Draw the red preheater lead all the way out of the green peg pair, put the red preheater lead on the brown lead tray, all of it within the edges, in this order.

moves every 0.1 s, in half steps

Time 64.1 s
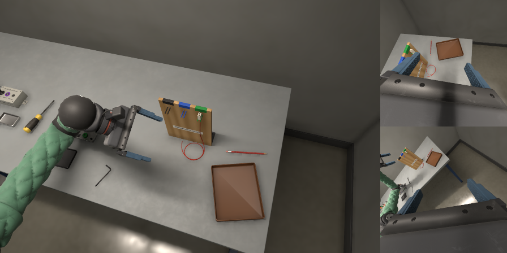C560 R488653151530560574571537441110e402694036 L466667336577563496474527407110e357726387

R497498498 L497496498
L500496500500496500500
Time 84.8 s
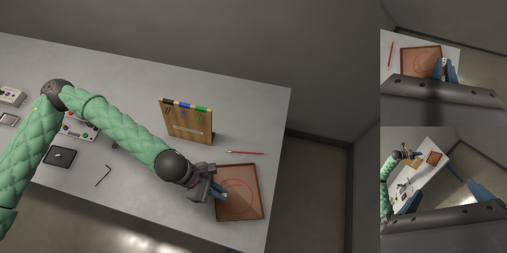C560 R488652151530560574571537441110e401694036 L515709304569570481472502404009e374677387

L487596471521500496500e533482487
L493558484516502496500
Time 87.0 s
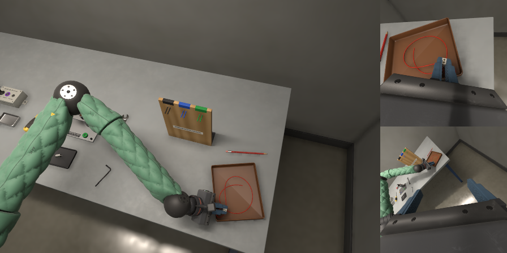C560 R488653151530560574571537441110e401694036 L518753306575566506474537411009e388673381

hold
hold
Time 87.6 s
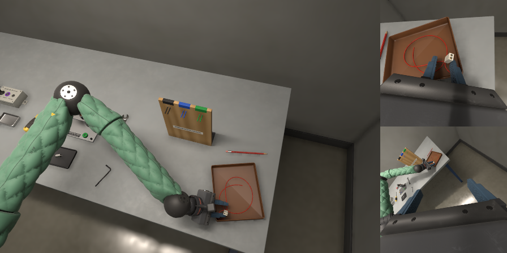C560 R488653151530560574571537441110e402694036 L518754306575566506474537411032e388673382

hold
L497494498
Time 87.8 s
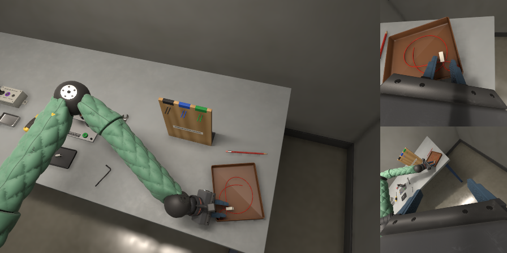C560 R488653151530560574571537441110e402694036 L518754306575566506474537411032e388673381

L497492498
L494482499
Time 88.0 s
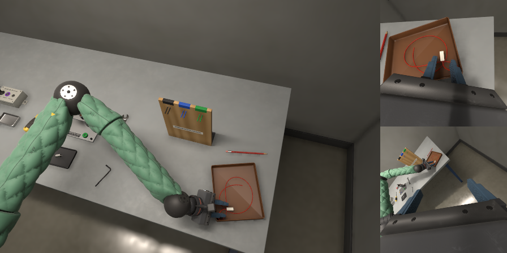C560 R488652151530560574571537441110e401694036 L518753306575566506474537411032e388673381

L489468498500500500503
L480446498497496501500
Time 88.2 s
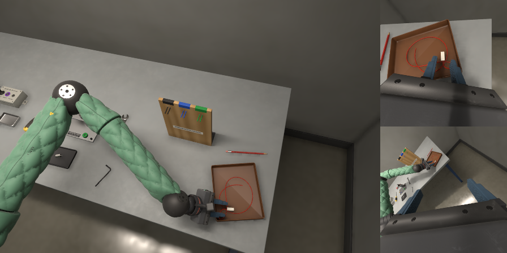C560 R488653151530560574571537441110e401694036 L517750306575566506474537411032e386673382

L473428498493492500514
L470418496486486501500
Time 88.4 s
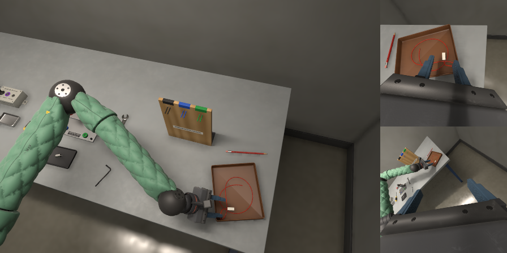C560 R488652151530560574571537441110e401694036 L514742306574567506477534409046e383674384

L467420497478480501507
L468426495476476502500
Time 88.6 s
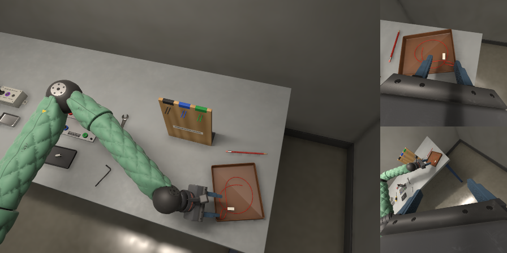C560 R487652151530560574571537441110e401694036 L511734305573568506484526405053e379676385

L470434496475476504500
L471434495473476503500
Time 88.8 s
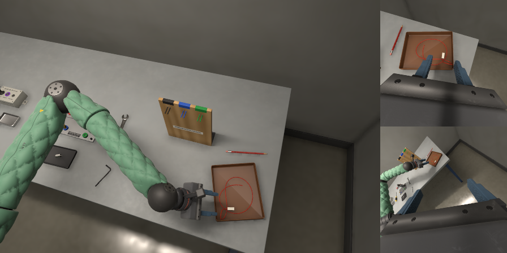C560 R488652151530560574571537441110e401694036 L508728305572569506492517402053e376677386

L470434496474476501500
L467432497478478501500
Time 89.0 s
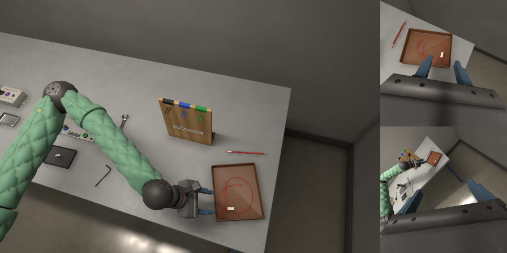C560 R488653151530560574571537441110e402694036 L505721305571570506501508400053e374679387

L467430497483482502500
L472442496487488502500
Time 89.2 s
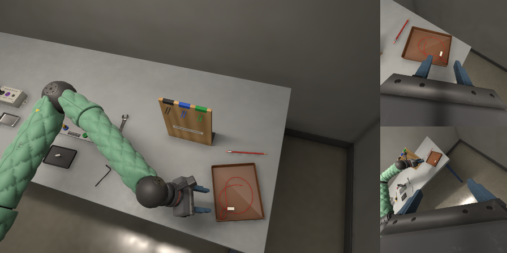C560 R488652151530560574571537441110e402694036 L502715305571571506507502400053e372680388

L481458496
L489478498
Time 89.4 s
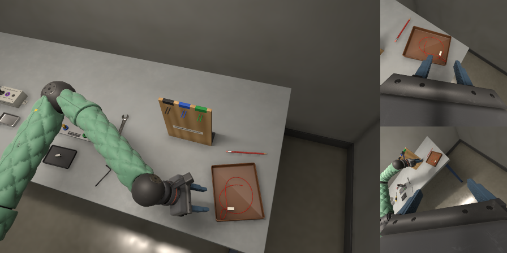C560 R488652151530560574571537441110e402694036 L501711304570571505508500400053e371680388

hold
hold
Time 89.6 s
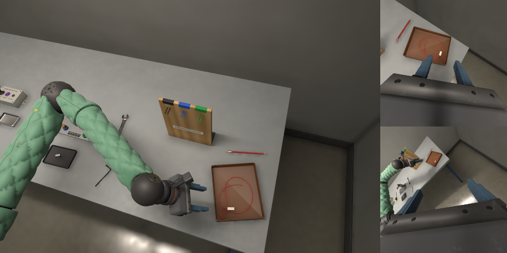C560 R488653151530560574571537441110e402694036 L501711304570571505508500400053e371681388

hold
hold
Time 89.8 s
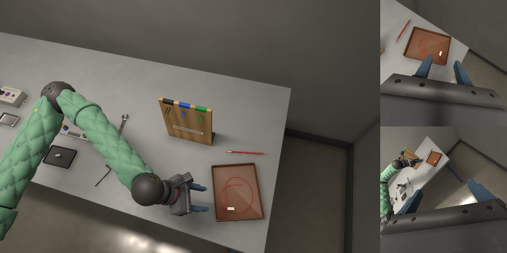C560 R488653151530560574571537441110e402694036 L501711304570571506508500400053e371681388

hold
hold
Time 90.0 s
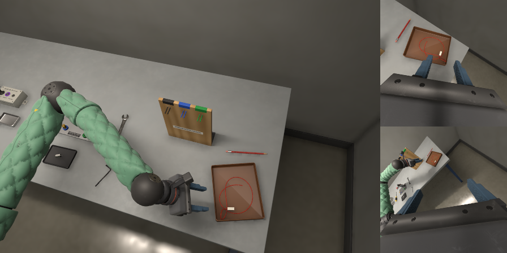C560 R488652151530560574571537441110e402694036 L501711304570571506508500400053e371681388

hold
hold
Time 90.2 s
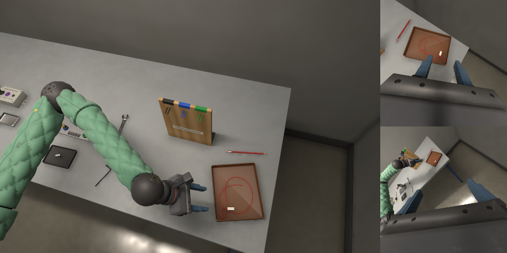C560 R488652151530560574571537441110e402694036 L501711304570571506508500400053e371681388

done
